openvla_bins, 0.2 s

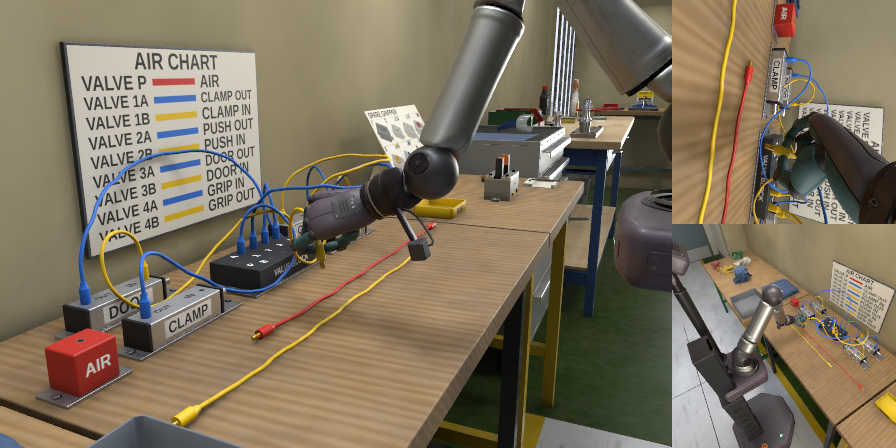R -31 42 960, -29 47 83, -94 3 -34, 3, tips 18 34 106, 20 58 108, 6 45 62, -10 43 56, -22 42 51. Base. Camera 366, -2 -97 -24

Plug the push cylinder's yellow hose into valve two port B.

115 120 159 149 122 130 0 128 128 128 128 128 128 128 128 128 128 128 128 128 128 128 128 128 128
